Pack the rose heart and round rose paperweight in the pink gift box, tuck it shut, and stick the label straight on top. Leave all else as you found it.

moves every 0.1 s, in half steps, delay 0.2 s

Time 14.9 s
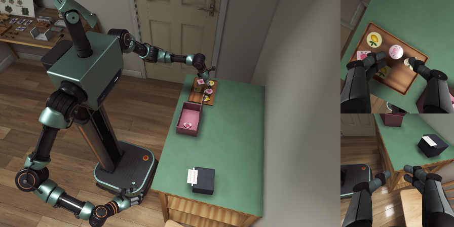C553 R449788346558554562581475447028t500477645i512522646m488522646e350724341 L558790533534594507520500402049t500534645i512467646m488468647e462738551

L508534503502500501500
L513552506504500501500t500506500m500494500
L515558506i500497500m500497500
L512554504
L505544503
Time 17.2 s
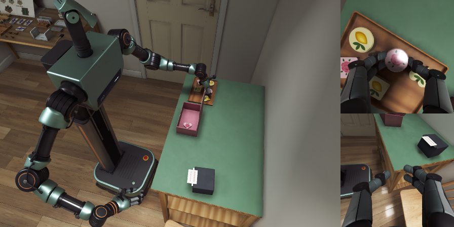C553 R450788346558554562581475446028t500477645i512522646m488522646e350724342 L561809534533594509520502402042t500530645i512471646m488470646e464743540

L442438479495506497500
L422446462492508497500
L411456445491508499500
L415462430493508500500
L428466418496508499500
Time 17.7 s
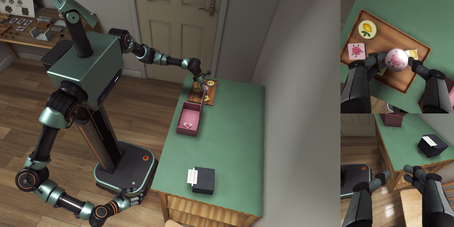C553 R449788346558554562581475447028t500477645i512522646m488522646e350724341 L549795528535594504516499401042t500530645i512471646m488470646e455740552

L442472405
L454478399
L459484395500502503500
L462488395
L463494393502504501500
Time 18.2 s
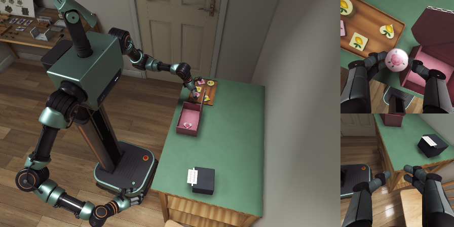C553 R450788346558554562581475446028t500477645i512522646m488522646e351724342 L533788505536593501512496401042t500530645i512471646m488470646e445748546

L465496400504504501500
L471500413506502502500
L479500439
L490500473
hold
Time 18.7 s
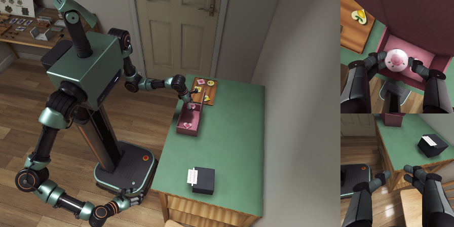C553 R449788346558554562581475446028t500477645i512522646m488522646e350724342 L524787480534594503510500400042t500530645i512471646m488470646e435758509

hold
L499498504
hold
hold
L498498499
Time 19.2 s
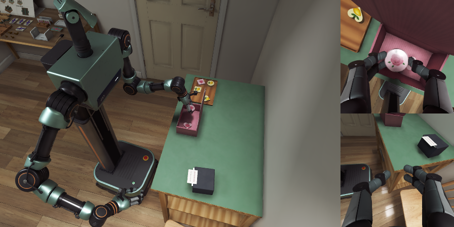C553 R449788346558554562581475447028t500477645i512522646m488522646e350724342 L524788478534594503510500400042t500530645i512471646m488470646e433758503

hold
hold
hold
L502524504502500501500
L507550505504500501500
L510566507
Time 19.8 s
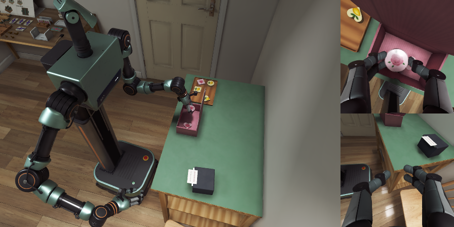C553 R449788346558554562581475446028t500477645i512522646m488522646e350724342 L524788478534594503510500400042t500530645i512471646m488470646e433758503

L511566505
L508562506
L505554503
L503544502
L502530501
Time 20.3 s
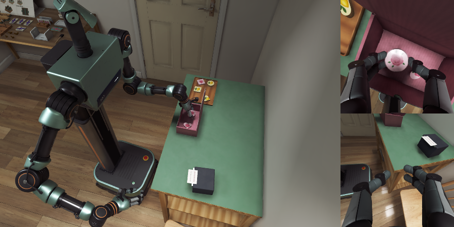C553 R449788346558554562581475446028t500477645i512522646m488522646e350724342 L526803479534594505510502400042t500530645i512471646m488470646e433758504

L499514502
hold
hold
hold
hold
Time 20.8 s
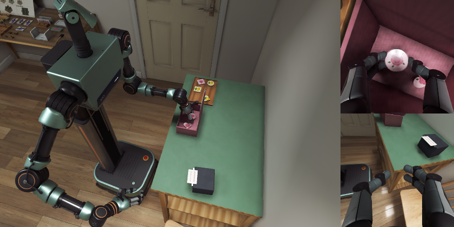C553 R449788346558554562581475447028t500477645i512522646m488522646e350724342 L527810479534594505510502400042t500530645i512471646m488470646e433758505

hold
hold
L500500503
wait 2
Lt500491498i500507499m500507499
Lt500497500i500502500m500502500
Lt500501500i500499500m500499500
Lt500502500i500498500m500498500
Lt500503500i500497500m500497500
Lt500503500i500496500m500496500
Lt500503500m500496500
Lm500496500
Lm500496500
hold
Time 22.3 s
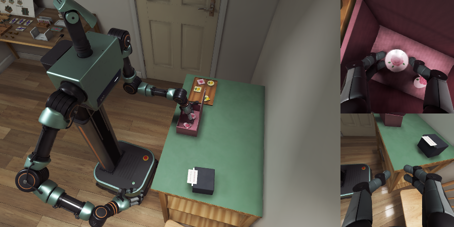C553 R449788346558554562581475446028t500477645i512522646m488522646e351724342 L527810479534594505510502400051t500535645i512466646m488466646e433758505

L498496503
L498478503
L498456503m500501500
L494434501t500501500
L487422501i500499500
L475418504496502499500
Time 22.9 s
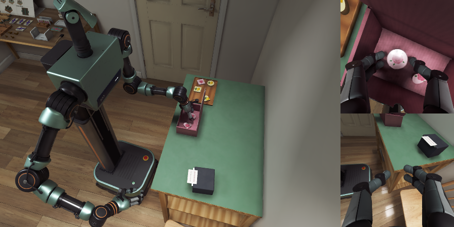C553 R449788346558554562581475447028t500477645i512522646m488522646e350724342 L527804479534594505510502400054t500535645i512466646m488463646e433758505

L462424512490502500500
L438452525490502500500
L421480532493502500500
L421496532502500501500
L437498527509498501500
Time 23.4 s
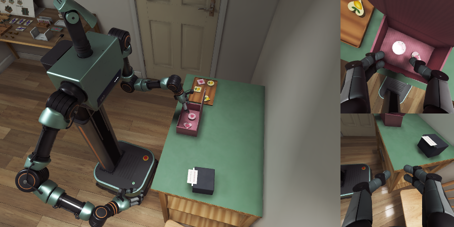C553 R449788346558554562581475447028t500477645i512522646m488522646e350724342 L516788482534594499508496400054t500536645i512465646m488464646e429759509

L466500513
hold
hold
hold
hold
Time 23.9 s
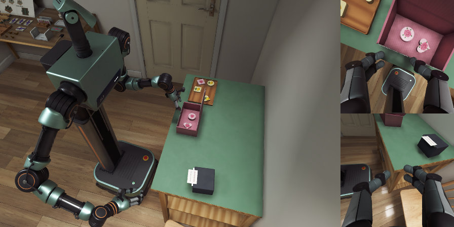C553 R449788346558554562581475446028t500477645i512522646m488522646e351724342 L506788486534594503509500400054t500536645i512465646m488464646e415758510

L498498503
hold
L498498503
hold
hold
B500503500
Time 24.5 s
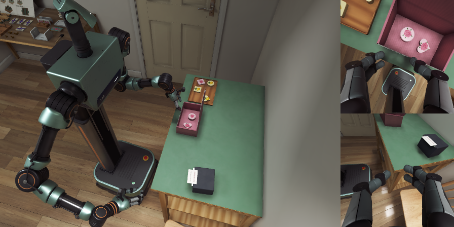C553 R449788346558554562581475446028t500477645i512522646m488522646e351724342 L506788486534594503509500400054t500536645i512465646m488464646e415758511

B501513500
B502528501
L501502508 B504542502
B504554502
L504502512500500500500 B505561502
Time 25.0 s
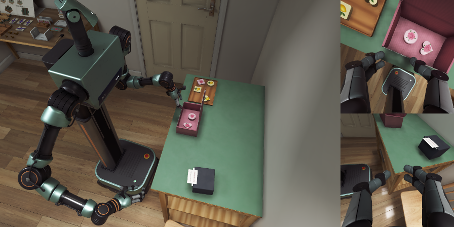C553 R452789351558553562581475446028t500477645i512522646m488522646e353724346 L508787491534594503509500400054t500536645i512465646m488464646e418758516

B505565502
B505563503
B504557502
L497498498 B504548502
B503537501
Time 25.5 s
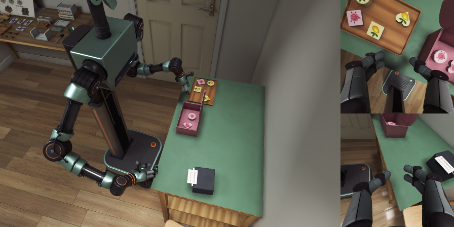C553 R468788382557554562581475447028t500477645i512522646m488522646e367724373 L523788523534594504510500401054t500536645i512465646m488464646e430758543

B502524501
B500509501
hold
hold
hold
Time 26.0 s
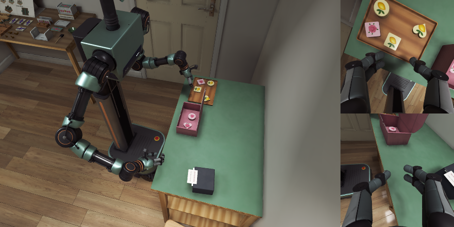C553 R474788395557554562581475448028t500477645i512522646m488522646e375724389 L529788536534594503510500401054t500536645i512465646m488464646e437758558

hold
hold
hold
hold
hold
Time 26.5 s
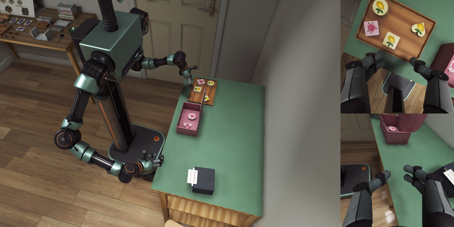C553 R474788394557554562581475448028t500477645i512522646m488522646e375724388 L528788535534594504510500401054t500536645i512465646m488464646e437758558

hold
R500496503 L500496500498502499500t500499500i500501500
R513488509506500499500 L510486492493516493500t500491500i500509500m500509500
R529480518513502499500 L521472483488530486500t500488500i500512500m500512500
R543472525520500497500 L532462476481540482500t500489500i500511500m500511500
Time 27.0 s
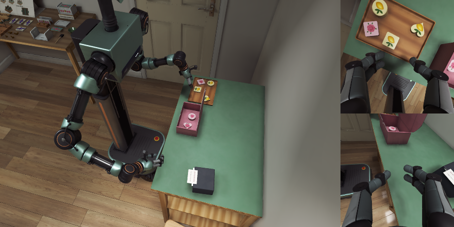C553 R474788394557554563581475448028t500477645i512522646m488522646e375724388 L528787534535594503509500400053t500535645i512465646m488464646e437758558

R550466530521498495500 L537460472477546481500t500498500i500502500m500501500
R553462532522496493500 L538458470475550480500t500494498i500504499m500504499
R554462535521494491500 L535456471473550479500t500499500i500500501m500500501
R551464536520492489500 L532458471472550480500t500495499i500504500m500504500
R551462536520490489500 L531458470471550479500t500492498i500506499m500506499
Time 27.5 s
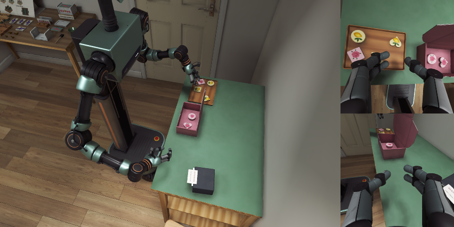C553 R486780401557539572581481445028t500477645i512522646m488522646e383733393 L537777526544585472470484406030t500523645i512476646m488475646e445756577

R551462536517490490500 L529460469471548479500t500500501i500501500m500501500
R551464536517490490500 L526460470471548482500t500503501m500500501
R551464536517488490500 L523462470469548481500m500499501
R551464536516486492500 L521466473469546481500
R552464537515486493500 L517468475468546480500
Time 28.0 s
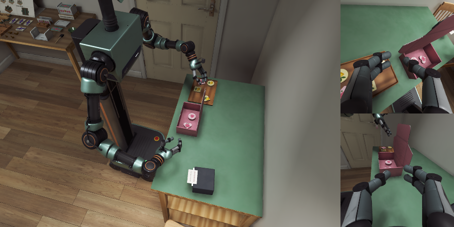C553 R500771410553521582584482449028t500477645i512522646m488522646e398743399 L545767517536566434430472434026t500521645i512479646m488478646e459745601

R551464538515486493500 L514468476468548480500
R551466538513486495500 L513474478467546481500
R551468538514484498500 L509478480465544480500
R554468538513484502500 L506480477464544477500
R554472541512484504500 L503484478463544476500
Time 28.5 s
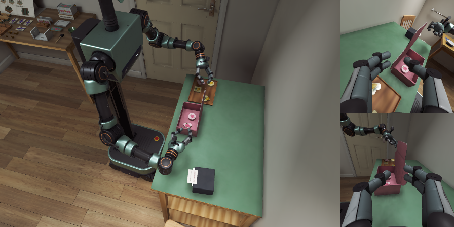C553 R513762420543507590589483458028t500477645i512522646m488522646e417747406 L549759510513539409407473476028t500523645i512478647m488478647e469744600

R554476541510484510500 L501488474463542476500
R551480538510484514500 L498492472463538476500
R543486533507486515500 L496494470466532479500
R529492525505490513500 L495496472474524482500
R514496515501494508500 L494496481485514490500
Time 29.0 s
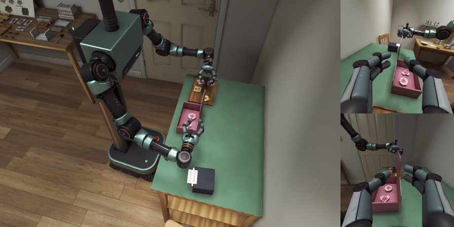C553 R527756430529500596595494471028t500477645i512522646m488522646e439744412 L549756504482508402402492517028t500523645i512478647m488478647e481748582

hold
hold
hold
R501496520500502503500t500504500i500496500m500496500 L494498481502500501500t500497500i500504500m500504500
R506494541501504506500t500505500 L490496459500502503500t500496500i500505500m500505500
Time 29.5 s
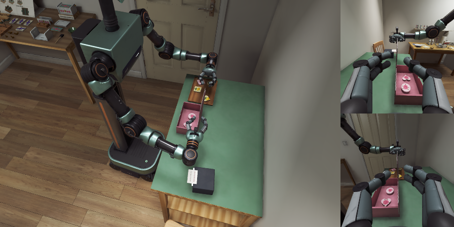C553 R530755432525500597597500475028t500477645i512522646m488522646e447741414 L548755501474500404404500526028t500523645i512478647m488478647e486748574

R508496552t500505500i500495500m500495500 L485494448500502503500t500496500i500505500m500505500
R509498553t500505500i500495500m500495500 L484496447t500496500i500505500m500505500
R510498549t500505500i500496500m500496500 L485498452t500496500i500505500m500505500
R509496543t500505500i500495500m500495500 L487498459t500496500i500505500m500505500
R504496525t500505500i500495500m500495500 L492498477t500496500i500505500m500505500
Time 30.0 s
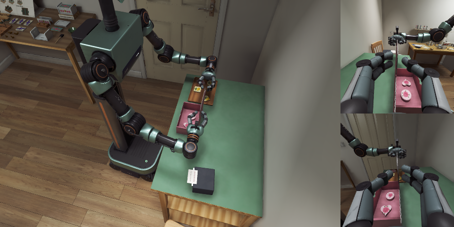C553 R533755443527500596596502473016t500483645i512516646m488516646e445744419 L546755490473500404404498527017t500518645i512484647m488484647e485749568

R500498510t500505500i500495500m500495500 Lt500496500i500505500m500505500
Rt500505500i500495500m500495500 Lt500496500i500505500m500505500
R494498501499500494500t500505500i500495500m500495500 L496498502499500494500t500496501i500505500m500505500
R488500504491500467500t500505500i500495500m500495500 L488500504490500469500t500496501i500505500m500505500
R478502507484500440500t500501500i500498500m500499500 L477502506484500440500t500495500i500504500m500504500
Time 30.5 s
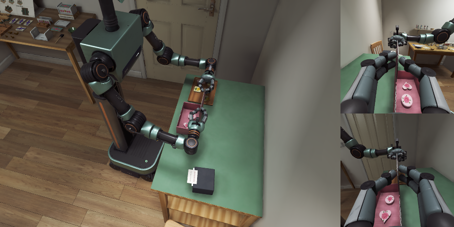C553 R534755447527500596596502473002t500491645i512510647m488510647e445745423 L545755486473500404404498527004t500512645i512491647m488491647e484751564

R473508508478500421500t500505497i500496498m500497498 L473508508479500419500t500497499i500502499m500502499
R473514508476500412500t500511494i500491495m500493496 L473514508476500412500t500492496i500507496m500505497
R479524505476500410500t500515492i500487494m500490495 L479524505474500411500t500487493i500512494m500509495
R486530502476500412500i500486494 L488528504476500412500t500486492i500515492m500510495
R490536500474500411500 L490536503476500410500t500487493i500515493m500511495
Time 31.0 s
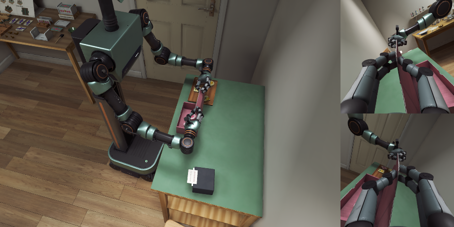C553 R528757449527500596579442478000t500493645i512510647m488506645e441748424 L539757487473500404421557522000t500509646i512491647m488495646e480752566

R490540500473500406500m500489496 L490540503473500406500i500513494
R493540500472500404500i500489495 L493540503475500404500i500512495
R496538499471500402500 L496540502474498401500m500513494
R501534498472500407500i500490495m500487494 L503536500475498407500
R507530497475500417500 L508532499479500419500
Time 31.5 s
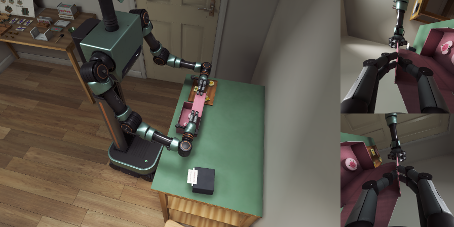C553 R527766450527500596509400497000t500494645i512507646m488508646e439749425 L537766488473500404491600502000t500508645i512495646m488493646e477753565

R507518497483498444500 L508522499486500444500
L504508501
R492488501506500526500 L495490504509500526500
R483472503517500566500 L487474505520500565500
R479460505524500588500 L481462506526500589500
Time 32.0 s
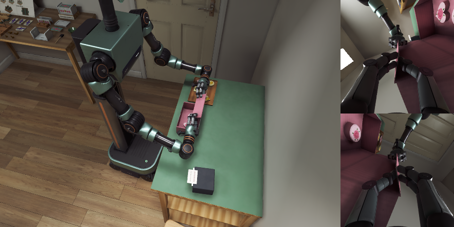C553 R528771449527500596463408511000t500493645i512506646m488508646e443747424 L539771487473499404538592489000t500508645i512495646m488493646e479753563

R480458503524500590500 L481460506525502593500
R487458501526500589500 L488460504524502590500
R493462500525500586500 L493464503524500588500
R497474500517500559500 L498474503518500561500
R497488500507500525500
